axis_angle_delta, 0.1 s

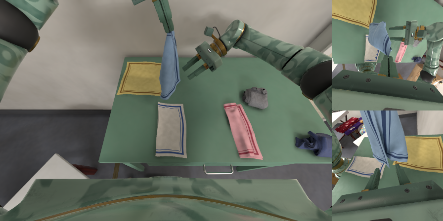R 557 -91 926, -28 76 -58, 94 35 0, 43. L 516 -6 1125, -6 -35 -94, 1 -94 35, 2. Base. Head 0 60. Camera 155 0 1303, 50 0 -87, 0 -100 0

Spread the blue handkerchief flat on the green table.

right position: -0.2 0.7 -0.5
left position: 0.0 0.0 0.0; rotation: 0.00 -0.51 -0.86 0.1; gripper: 0.0
base: 0.0 0.0 0.0
